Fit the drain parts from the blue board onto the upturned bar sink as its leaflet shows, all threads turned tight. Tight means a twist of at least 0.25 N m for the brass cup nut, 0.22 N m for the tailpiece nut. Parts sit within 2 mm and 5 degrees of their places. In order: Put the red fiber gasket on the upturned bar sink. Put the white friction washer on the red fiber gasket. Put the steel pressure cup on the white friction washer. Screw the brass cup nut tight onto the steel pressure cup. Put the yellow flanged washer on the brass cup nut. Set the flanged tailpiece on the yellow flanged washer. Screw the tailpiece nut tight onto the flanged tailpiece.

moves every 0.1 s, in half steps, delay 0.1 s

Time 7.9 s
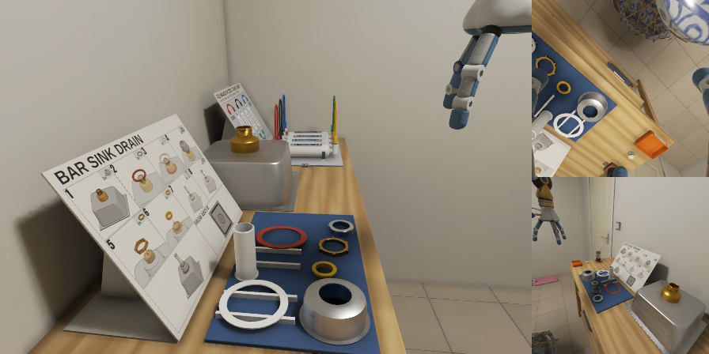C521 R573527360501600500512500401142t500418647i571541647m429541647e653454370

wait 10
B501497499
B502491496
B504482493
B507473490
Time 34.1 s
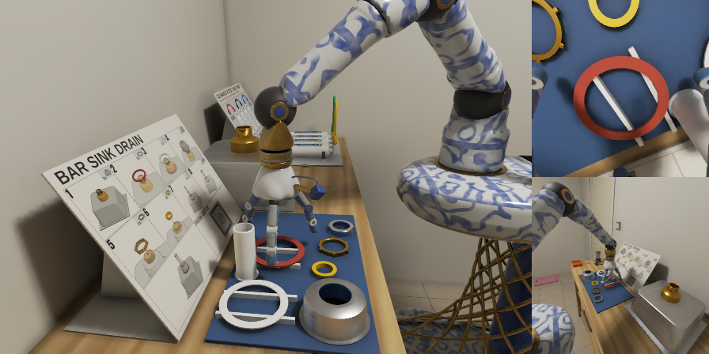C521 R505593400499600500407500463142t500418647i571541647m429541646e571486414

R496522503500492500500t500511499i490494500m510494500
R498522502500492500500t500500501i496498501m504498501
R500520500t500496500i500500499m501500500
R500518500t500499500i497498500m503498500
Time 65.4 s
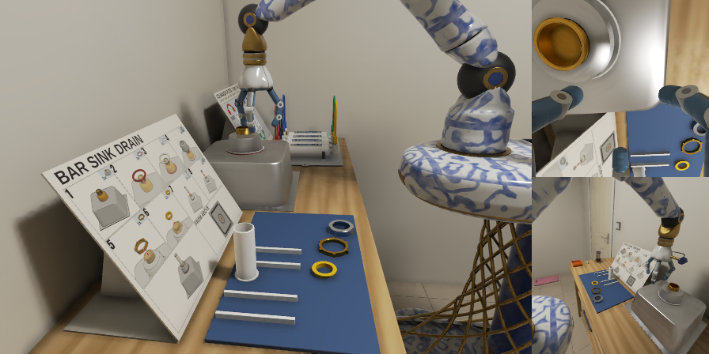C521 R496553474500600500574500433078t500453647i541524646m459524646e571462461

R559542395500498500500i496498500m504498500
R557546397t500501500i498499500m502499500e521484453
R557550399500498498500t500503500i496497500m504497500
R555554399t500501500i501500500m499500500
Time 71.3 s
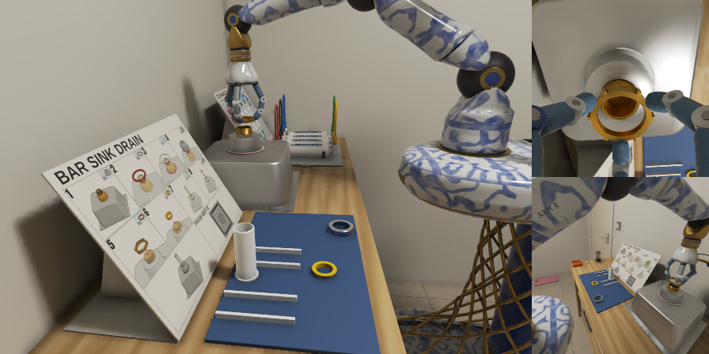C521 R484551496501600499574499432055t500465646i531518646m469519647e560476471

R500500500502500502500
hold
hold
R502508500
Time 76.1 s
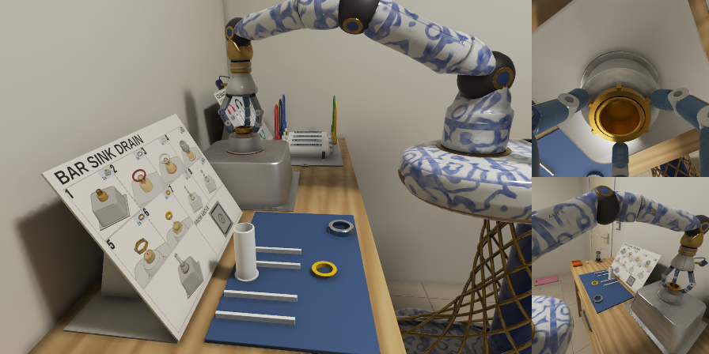C521 R484558496500600500589500545069t500457647i536521646m463521646e550488449

R502500500502388500500t500500499
R500498502500388500500t500501500
R500498500500388500500
R500500500500388500500e506490509
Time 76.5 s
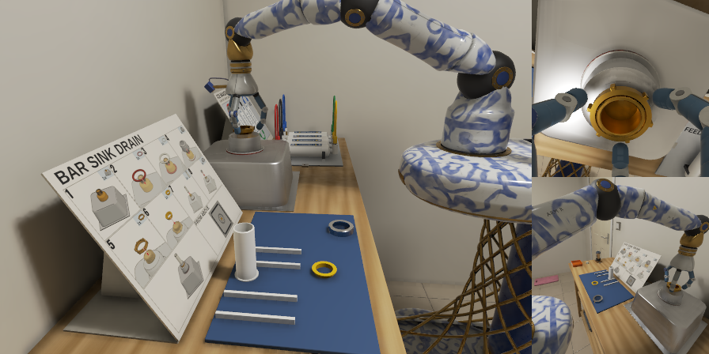C521 R484558496500600500525500597070t500456646i537521646m463521646e552486451

R500500500500386500500
R500500500500388500500
R500498502500388500500
R500498500500388500500
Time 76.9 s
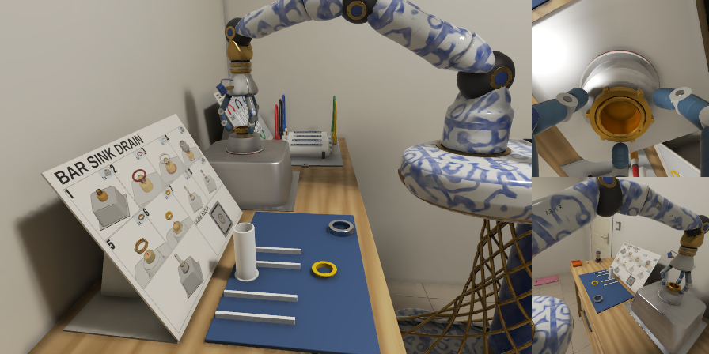C521 R484558496500600500444500583070t500457647i537521646m463521646e553483454

R500500500500388500500
R500500500500388500500e506494511
R502500500500388500500
R500500498500388500500
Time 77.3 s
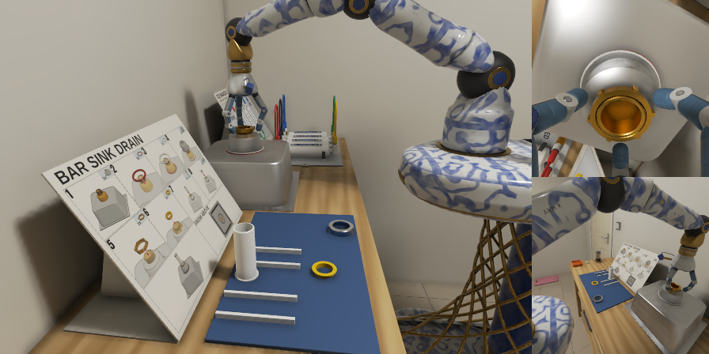C521 R484558496500600500401500513070t500457647i537521646m463521646e555481458

R500498500500388500500
R500498500500388500500
R500500500500388502500
R500500502502388502500
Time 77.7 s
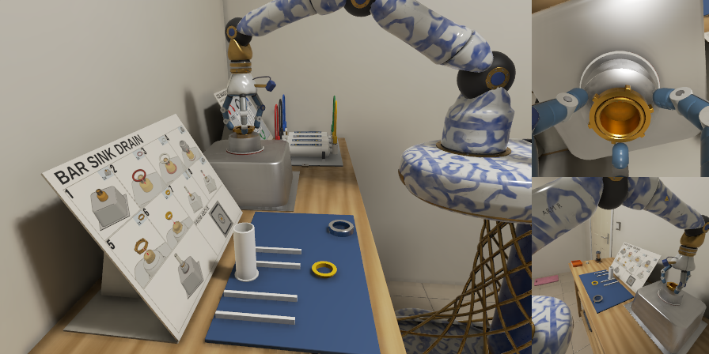C521 R484558496500600500425500434070t500457647i537521646m463521646e556479462

R502500500502388500500
R500500500500388500500e505498513
R500500500500396500500
R500500500500436500500
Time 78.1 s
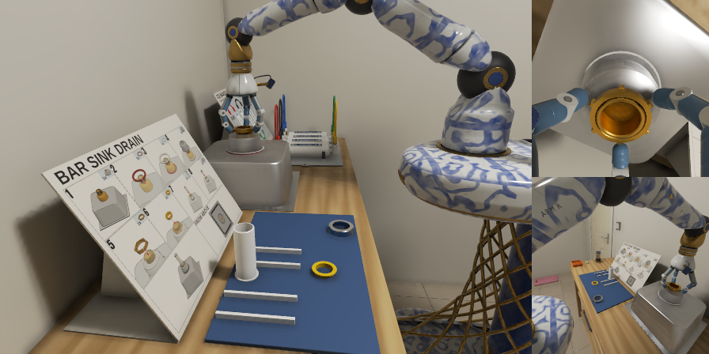C521 R484558496500600500500500400070t500457647i537521646m463521646e558478466

R500498500500478500500
R500500500
hold
Rt500503500i498499500m502499500
Rt500505500i496498500m504498500
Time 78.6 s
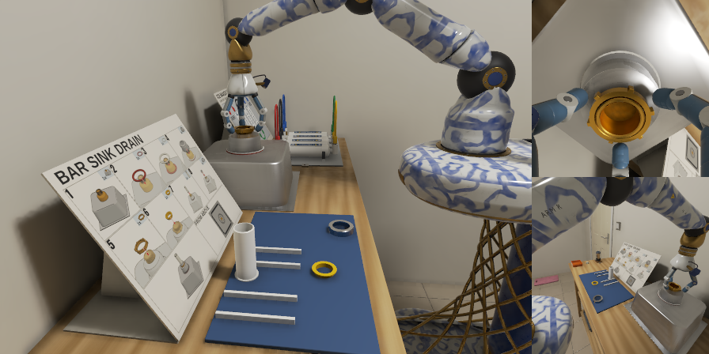C521 R484558496500600500518500402070t500457647i537521646m463521646e558478467

R500500500500502500500t500505500
R500500500500504500500t500505500i496498500m504498500
R500500500500512500500t500505500i496498500m504497500
R500500500500548500500t500506500i496498500m504497500
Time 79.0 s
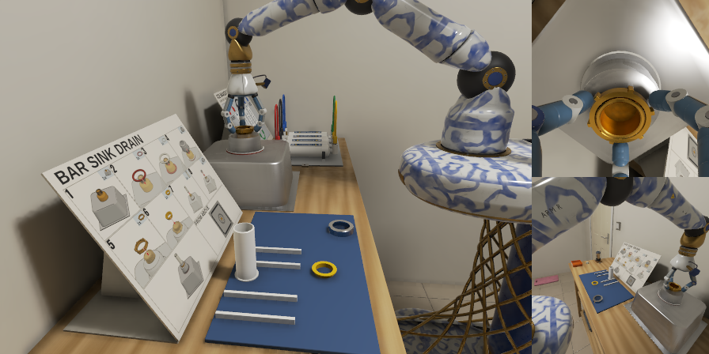C521 R484558496500600500516500401060t500463647i533519646m467519646e558478467

R500500498500590500500t500501500i496498500m504497500
R500500498500608500500t500503499i497498499m503498499
R500500500500612500500t500506498i493496498m507496498
R500500500500614500500t500511497i489495497m511494497
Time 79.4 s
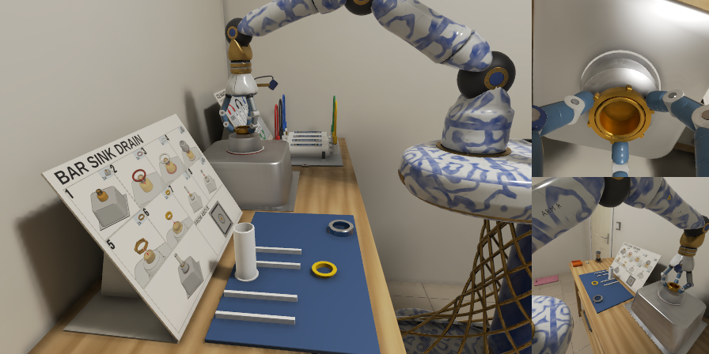C521 R484558496500600500452500412057t500464647i532518646m469518647e557478465

R500500500498612500500
R500500500498612500500i489495497e491510477
R500500500500612500500m510494497
R500500498500612500500i489494497m510493497
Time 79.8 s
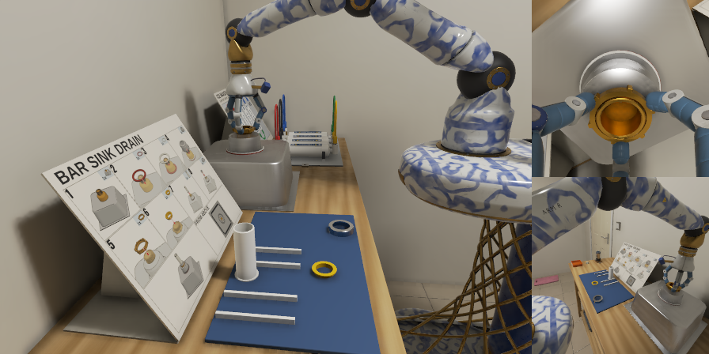C521 R484558496500600500402500478055t500465647i531518646m470518646e556480461

R500500500498612500500
R500500500498612500500
R500500500500612500500
R500500500500612500500
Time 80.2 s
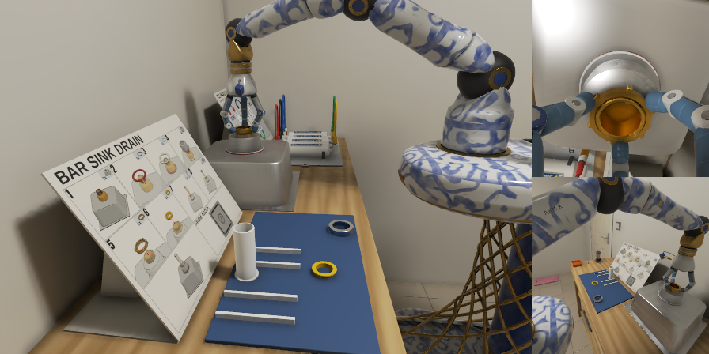C521 R484558496500600500419500559055t500465647i531518646m469518646e554481457

R500500500500612500500e490516480
R500500500498612500500
R500500500500612500500
R500500500500614500500
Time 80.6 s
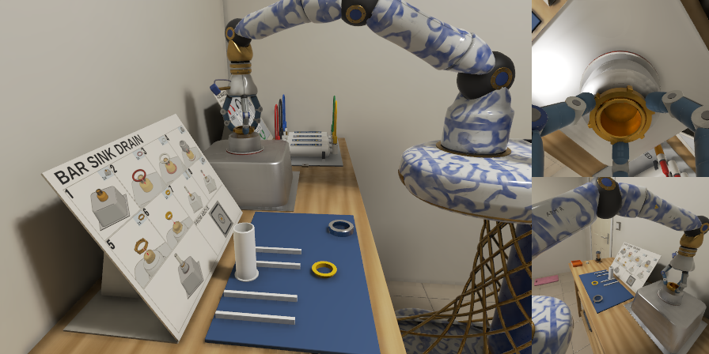C521 R484558496500600500490500600055t500465647i531518646m469518646e552484453

R500500500500614500500
R500500500500612500500e493516483
R500500500500612500500
R500500500500612502500
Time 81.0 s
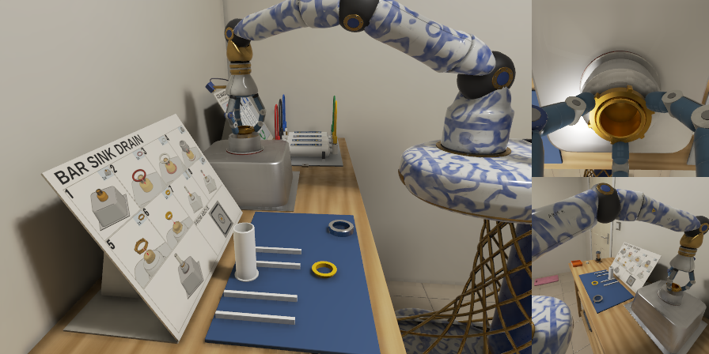C521 R484558496501600500568500573055t500465647i531518646m470518646e551487450

R502502500500612502500
R502502500500612500500
R500500500498604500500t500507498i492496498m507495498e492518489
R500500500500564500500t500502499i497499499m502498499
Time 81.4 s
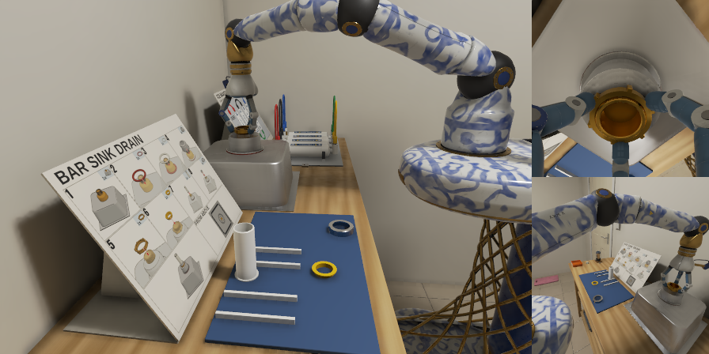C521 R484559496500600500600500498055t500465647i531517646m470518646e550490448

Rt500499500i500501500m499500500
Rt500499500i501501500m499501500
R500500500500490500500t500498500i501501500m498501500
R500500500500452500500t500498500i502501500m498501500
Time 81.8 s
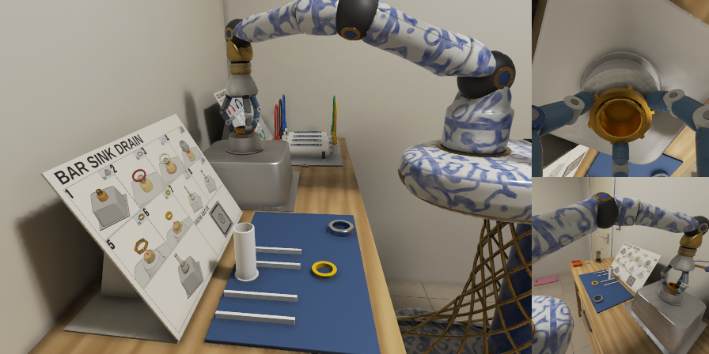C521 R484559496500600500598500481058t500463647i532518646m468519646e549492447

R500500500500412500500t500494500i505503500m495503500
R502498502500392500500i505503500
R500498502500388500500i503502500
R500500500500390500500
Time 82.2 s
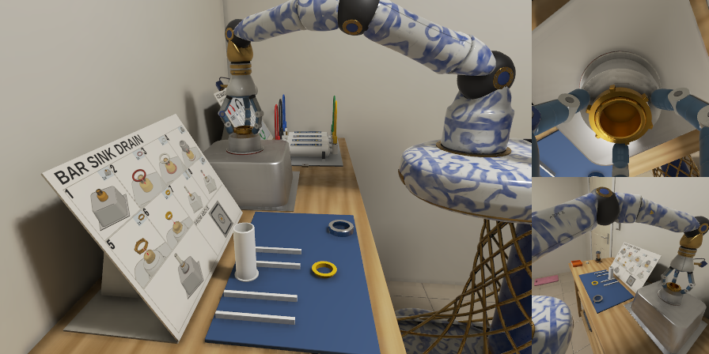C521 R484559496500600500590500544068t500458647i537521646m464521646e550489448

R500500500500390500500e505490507
R500498500500390500500
R500498500500390500500
R500500500500390500500
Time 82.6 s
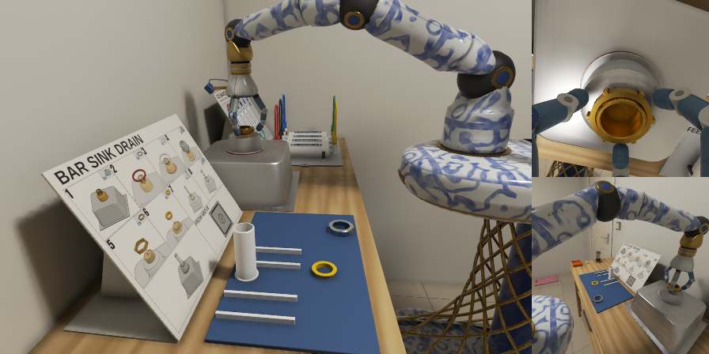C521 R484559496500600500527500596069t500457647i537521646m463522646e551486451

R500500500500390500500
R500498500500390500500
R500498502500390500500e508492511
R500498500500390500500
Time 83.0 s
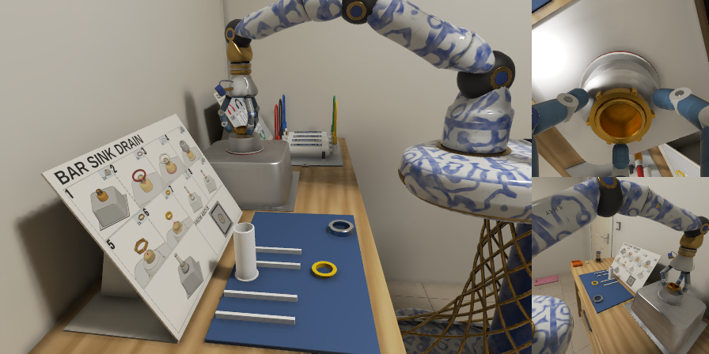C521 R484559496500600500448500585070t500457647i537521646m463522646e553483455

R500500500500390500500
R500500500500390500500
R500498500500390500500
R502498500500390500500
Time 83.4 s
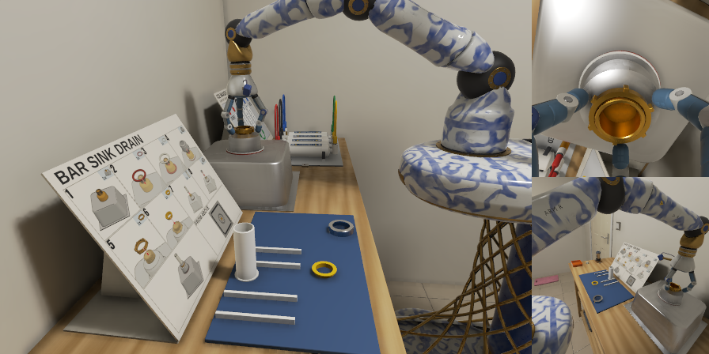C521 R484559496500600500402500518070t500457647i537521646m463522646e554481458

R502500500500390500500
R500500500500390502500e506494511
R500500500500390502500
R500500500502392500500
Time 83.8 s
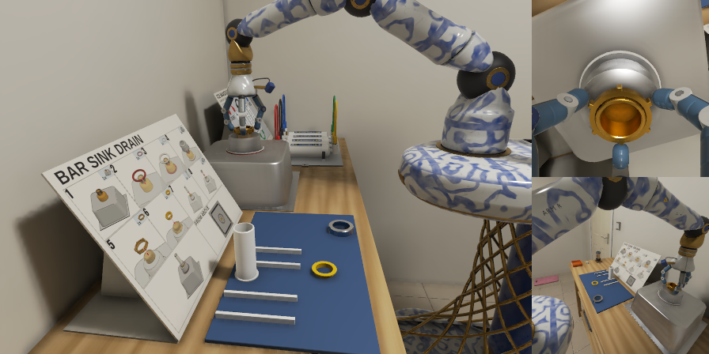C521 R484559496500600500420500439070t500457647i537521646m463522646e556479461

R500498502502390500500
R500498500500390500500
R500500500500392500500
R500500500500390500500
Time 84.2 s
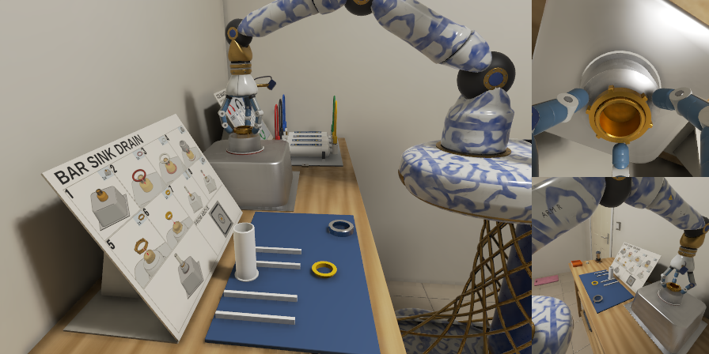C521 R484559496500600500491500400070t500457647i537521646m463522646e557478466

R500500500500398500500
R500498500500436502500
hold
R502500500
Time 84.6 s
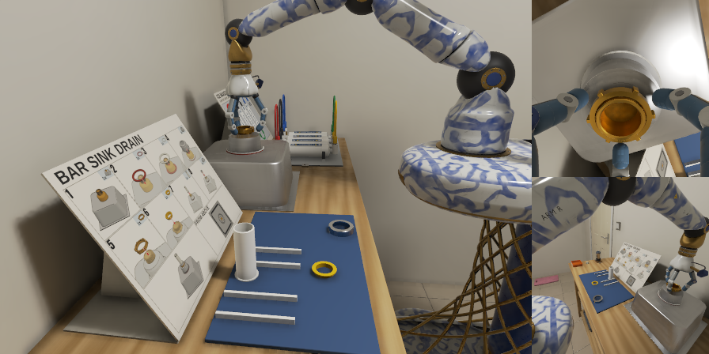C521 R484559496500600500549500413070t500457647i537521646m463522646e559478470

hold
Rt500503500i498499500m502499500
R500498500500508500500t500505500i496498500m504497500
R500498500500514500500t500505500
R500500500500516500500t500505500i496498500m504498500
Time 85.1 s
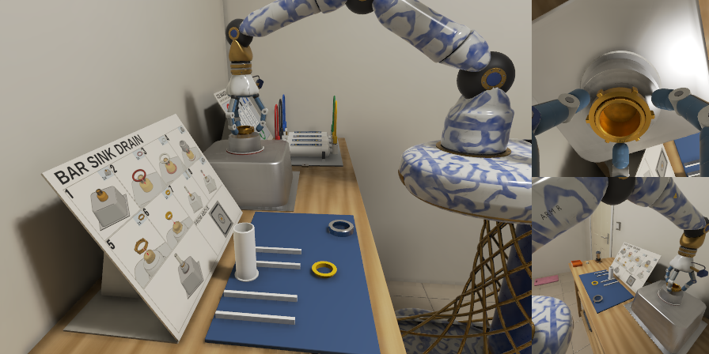C521 R484559496500600500547500411066t500460647i536521646m464521646e559477470

R500500500500524500500t500505500i496498500m504498500
R500500500500558498500t500505500i496498500m504498500e493504483
R500500500500596498500t500500499i496498500m504498500
R500500500500614500500t500503499i498499500m502498500
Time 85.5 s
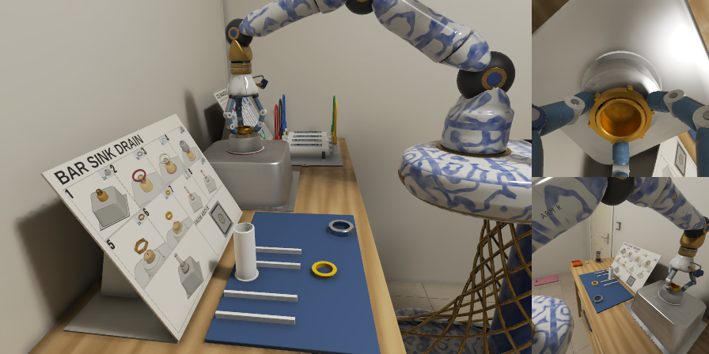C521 R484559496500600500523500403057t500464647i532519646m468519646e558478468

R500500500500616500500t500507498i494497498m506496498
R500500500500616500500t500511498i489494497m510493497
R500500500500618500500m511493497
R500500500498618500500i489494497m510493497e491510475
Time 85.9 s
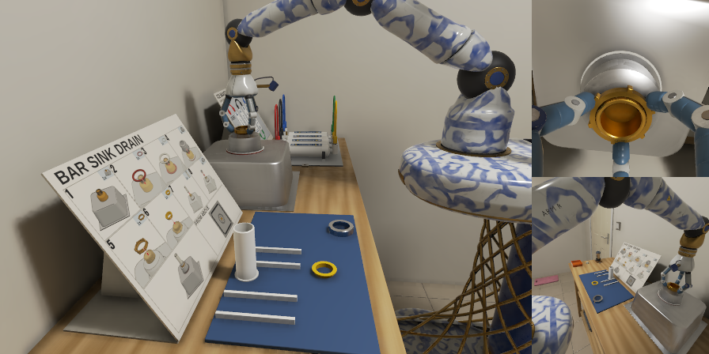C521 R484559496500600500441500420055t500465647i531518646m470518646e557479464

R500500500498616500500
R500500498500616500500
R500500500500618500500
R500500500500618500500
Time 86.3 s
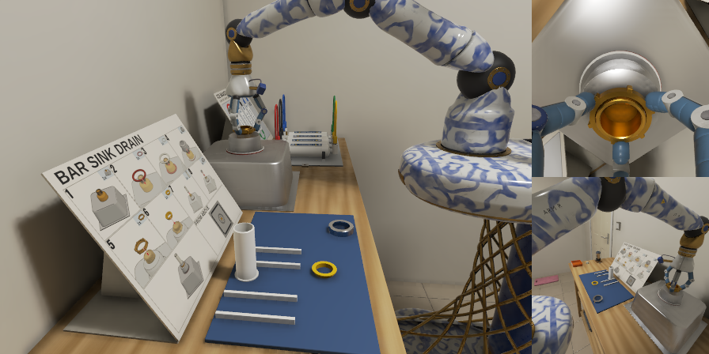C521 R484559496500600500400500495055t500465647i531517646m470518646e555480459

R500502500500618500500
R500502500498616500500
R500500500498616500500e492514479
R500500500500618500500
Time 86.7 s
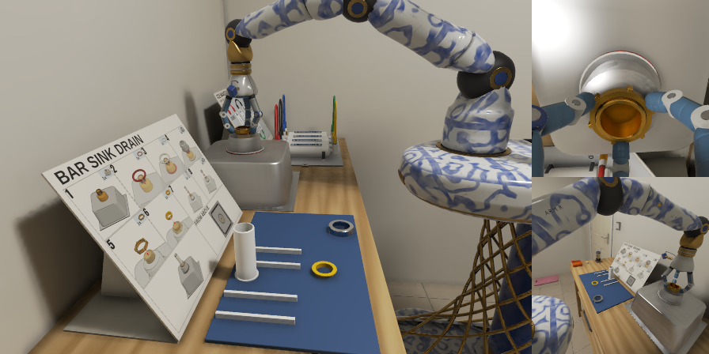C521 R484559496500600500433500574055t500465647i531518646m470518646e553483456

R500502500500618500500
R500502500500618500500
R500502500500618500500
R500502500500616500500
